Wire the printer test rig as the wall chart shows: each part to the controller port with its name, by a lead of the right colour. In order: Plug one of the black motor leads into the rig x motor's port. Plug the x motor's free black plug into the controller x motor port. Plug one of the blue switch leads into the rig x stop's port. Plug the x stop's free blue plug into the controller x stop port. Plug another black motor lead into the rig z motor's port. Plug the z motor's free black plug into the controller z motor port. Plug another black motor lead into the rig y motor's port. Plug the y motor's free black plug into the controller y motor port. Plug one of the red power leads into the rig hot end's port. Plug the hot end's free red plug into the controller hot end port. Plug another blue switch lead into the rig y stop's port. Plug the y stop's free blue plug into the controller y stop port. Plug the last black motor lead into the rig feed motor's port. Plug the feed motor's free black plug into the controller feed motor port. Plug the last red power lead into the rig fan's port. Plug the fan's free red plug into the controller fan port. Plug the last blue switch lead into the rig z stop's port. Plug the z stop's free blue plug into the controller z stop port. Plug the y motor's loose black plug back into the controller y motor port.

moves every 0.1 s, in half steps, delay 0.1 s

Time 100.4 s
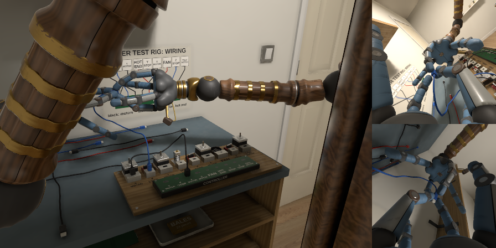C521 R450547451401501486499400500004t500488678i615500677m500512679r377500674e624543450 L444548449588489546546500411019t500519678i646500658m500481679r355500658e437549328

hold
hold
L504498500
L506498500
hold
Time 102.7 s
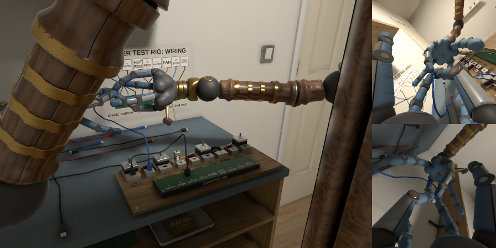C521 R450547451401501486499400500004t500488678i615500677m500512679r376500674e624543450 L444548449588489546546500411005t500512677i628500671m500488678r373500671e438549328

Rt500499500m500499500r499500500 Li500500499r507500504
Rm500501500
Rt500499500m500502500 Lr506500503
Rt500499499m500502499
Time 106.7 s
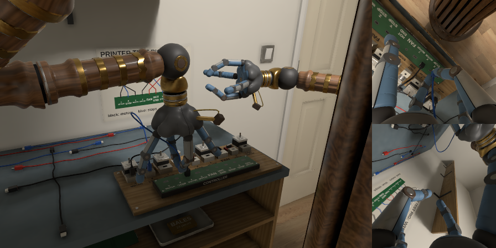C521 R524544477401501486499400500023t500479679i646500657m500521679r354500658e676537422 L497589412507600503545500411005t500512677i622500675m501488678r384500677e410518346

L494500512
hold
hold
hold
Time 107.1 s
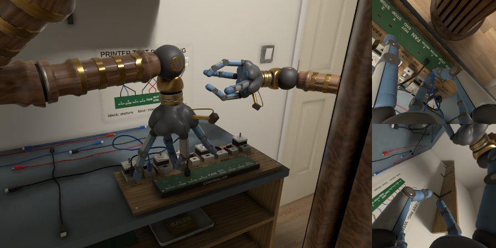C521 R524544477401500486500400500023t500479679i646500657m500521679r354500658e676537422 L495589415507600503545500411005t500512677i622500675m501488678r384500677e410518346

hold
hold
hold
R498498496 L496500496
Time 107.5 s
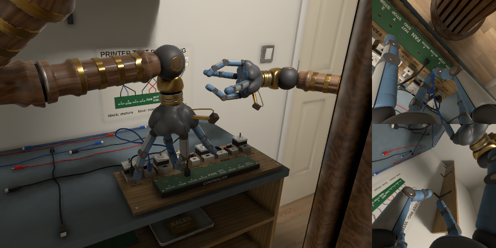C521 R524544477401500486500400500023t500479679i646500657m500521679r354500658e676537422 L495589415507600504545500411005t500512677i622500675m501488678r384500677e410518346

R496498496
hold
R500500498
hold
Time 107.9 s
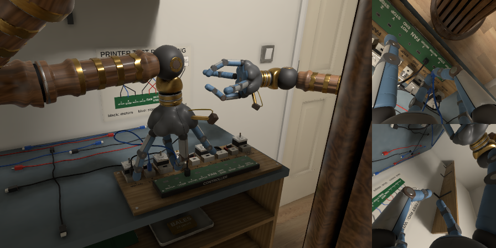C521 R523543476401500486500400500023t500479679i646500657m500521679r354500658e675537422 L495589415507600504545500411005t500512677i622500675m501488678r384500677e410518346

L500502498
L502512500500500502500
L502520500498500504500
R500498498 L500520500
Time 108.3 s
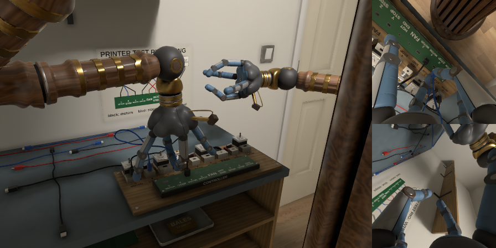C521 R523544477401500486500400500023t500479679i646500657m500521679r354500658e675537422 L495591415506600503545500411005t500512677i622500675m501488678r384500677e411519347

L500518498
L500514496
L500510498
L500508498
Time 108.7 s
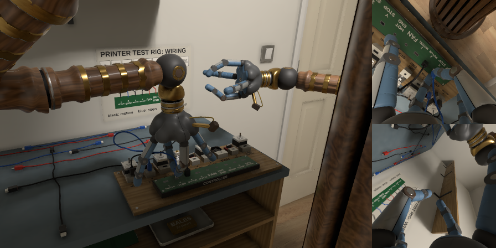C521 R523544477401500486500400500023t500479679i646500657m500521679r354500658e675537422 L495595415505600502545500411005t500512677i622500675m501488678r384500677e411520347

L500508498
L500506498
hold
hold
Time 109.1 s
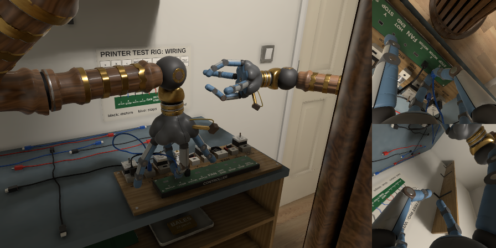C521 R523544477401500486500400500023t500479679i646500657m500521679r354500658e675537422 L495596415505600503545500411004t500512677i622500675m501488678r384500677e412520347

L500508498
L500512498
L498512498e500498502
L498512498e500498502
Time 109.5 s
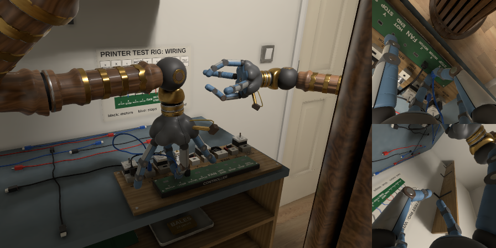C521 R523544477401500486500400500023t500479679i646500657m500521679r354500658e675537422 L495596415505600503545500411004t500512677i622500675m501488678r384500677e412520347

L500512498e500502500
L500510498
hold
hold
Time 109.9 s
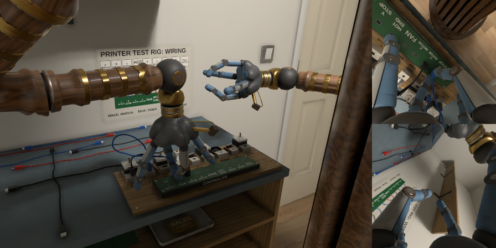C521 R523544477401500486500400500023t500479679i646500657m500521679r354500658e675537422 L495597415505600503545500411004t500512677i622500675m501488678r384500677e412520347

Lt500493493i508500495m500518487r505500501
Lt500512499m500492501r508500502
Lr508500502
Lt500512499i504500497m500491501r508500502
Lt500505501m500491500r508500501
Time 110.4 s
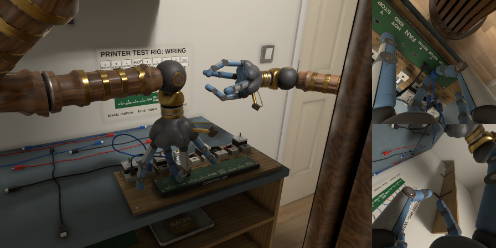C521 R523544477401500486500400500023t500479679i646500657m500521679r354500658e675537422 L495598415505600502545500411020t500522676i627500672m501483678r392500679e412520347

Lt500499502i503500498m499491500r507500501
Lt500496503i505500497m499496501r507500501
Lm499500501r507500500
Li502500498r507500500
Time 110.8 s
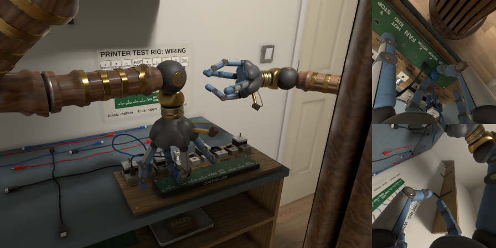C521 R523544477401500486500400500023t500479679i646500657m500521679r354500658e675537422 L495598415505600503545500411027t500522678i629500671m500475678r402500680e412520347

Lt500499501i499500500r506500500
Li497500502m500502500r506500499
Lt500500501i492500504r506500499
R502498498 L500498498t500501500r506500499
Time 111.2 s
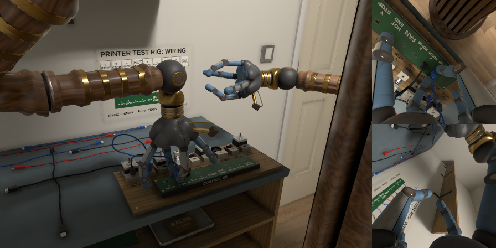C521 R523544477401500486500400500023t500479679i646500657m500521679r354500658e675537422 L495598415505600502545500411024t500521679i626500673m500478678r411500679e412520347

R516498506 L500486498t500502500i496500502r504500500
R534498515 L502474498i495500502
R558498525e518490490 L510466500t500500499i494500502
R571498533e522486490 L516462504t500499500i495500502r501500500
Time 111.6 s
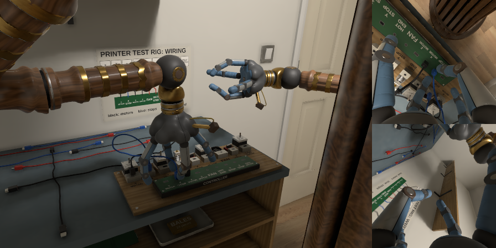C521 R531543480401501486499400500023t500479679i646500657m500521679r354500658e678536420 L496593415505600503545500411025t500523679i618500677m500478678r415500679e411519348

R563500529e516490492 L518458506500500502500i495500501
R542500519e508494498 L514452506498500506500i494500501
R520500508e502496502 L508450502496500508500i494500501
Re498500504 L502448500496500508500i493500502
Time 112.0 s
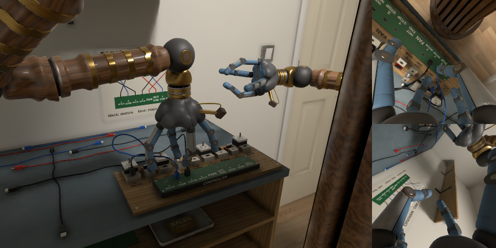C521 R541544485401500486500400500023t500479679i646500657m500521679r354500658e681534419 L499584417502600502545501411024t500522679i611500678m500478678r415500679e412518354

L498444500i492500502
L496440506i492500501
L493426528508500500500i494500501e493468528
L491418554516500500500i494500500e491460534
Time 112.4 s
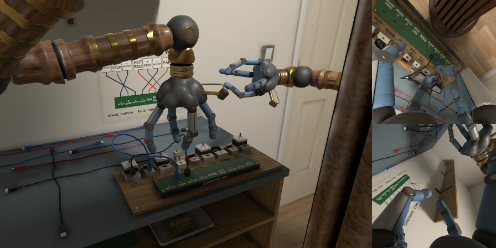C521 R541544485401500486500400500023t500479679i646500657m500521679r354500658e681534418 L498568420500600503545503411024t500522679i601500680m500478678r415500679e412512362

L488432586528500501500i494500500e493468528
L488452614538500501500i494500500e496480520
L486462624542500499500i494500500e500486514
L486466620542500499500i494500499e500492508
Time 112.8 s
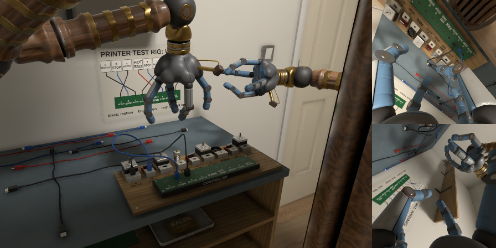C521 R541544485401500486500400500023t500479679i646500657m500521679r354500658e681534418 L496557441499597523545521413024t500522679i595500680m500478678r415500679e411508367

L488472594536500501500i494500499e500500502
L491480562526500500500i494500499e500504498
L495490530516500500500i495500499e500504496
L498498508i497500500
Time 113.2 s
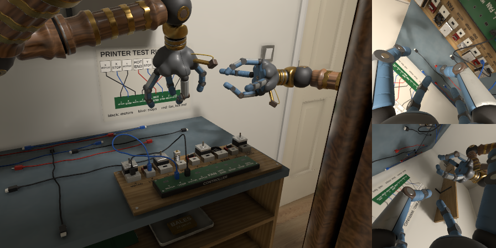C521 R541544485401500486500400500023t500479679i646500657m500521679r354500658e681534418 L494551460499590544545540420024t500522679i586500679m500478678r415500679e411506369

hold
hold
hold
hold
R518498506 L482518506488498498500t500497500i529500496m500502501r471500496
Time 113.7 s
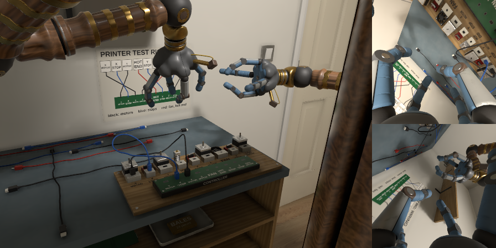C521 R541544485401500486500400500023t500479679i646500657m500521679r354500658e681534418 L494552460499589545545541421024t500522679i585500679m500478678r415500679e411507368

R540498519e508492500 L464542515474494496500t500496498i560500479m500504498r439500479
R565498531e514486500 L444570525470490495500t500486493i550500483m500518490r450500483
R581498539e516484500 L429594531470484495500t500496498i533500482m500505497r468500482
R571498533e512486502 L433610529470482495500t500492496i505500497m500512494r496500497
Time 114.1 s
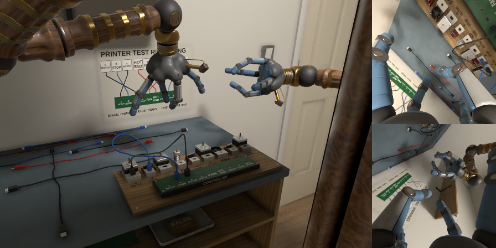C521 R552544491401501487499400500023t500479679i646500657m500521679r354500658e685531417 L484564464500596528551524418005t500513675i639500663m500488674r360500663e413508370

R548496521e506490506 L446612523470482497500t500489493i493500505m500516490r501500501
R522498508e502496506 L464592513470486499500t500507504i503500497m500492506r495500496
Re498500506 L482564506474492500500i506500495m500487508
L494532502486496500500r495500496
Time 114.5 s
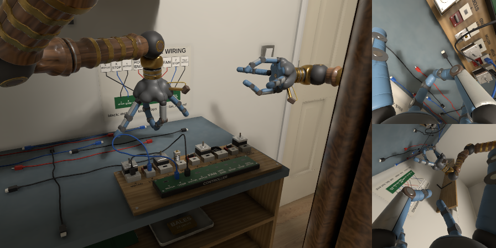C521 R561544496401501486499400500023t500479679i646500657m500521679r354500658e686530417 L474585468500600507561506421000t500510674i638500664m500493672r359500662e418511376

Lr496500496
L500498496500500502500r498500498
hold
hold
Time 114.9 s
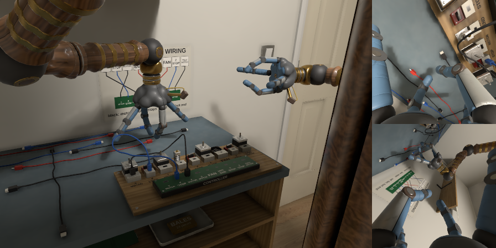C521 R561544495401500486500400500023t500479679i646500657m500521679r354500658e686530417 L474589469500600500562500421019t500519679i646500657m500481679r354500658e420511379

hold
L506516480500494500500t500503500m500496500
L515532462500490500500
L519538454502488500500t500503500m500497500
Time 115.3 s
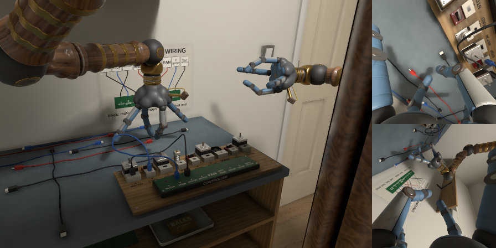C521 R561544496401500486500400500023t500479679i646500657m500521679r354500658e686530417 L474591467499600500563500423020t500520679i646500657m500480679r354500658e421513378

L517538458502488500500e504528474
L510538474e506518488
L504538492
L500530498
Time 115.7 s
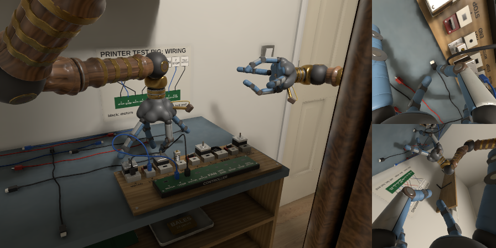C521 R561544495401500486500400500023t500479679i646500657m500521679r354500658e686530417 L478601459499600501569501428026t500523679i646500657m500477679r354500658e422520372

L498520498
L498512496
L500508496
hold
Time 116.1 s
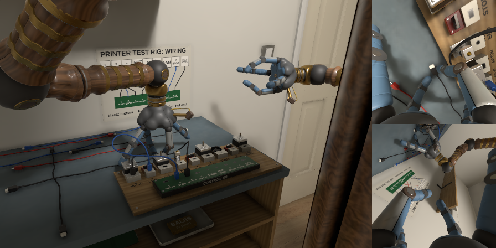C521 R561544496401500486500400500023t500479679i646500657m500521679r354500658e686530417 L478605460499600500569501428026t500523679i646500657m500477679r354500658e423521372

hold
hold
Lt500495500m500505500
hold
Lt500495500m500505500
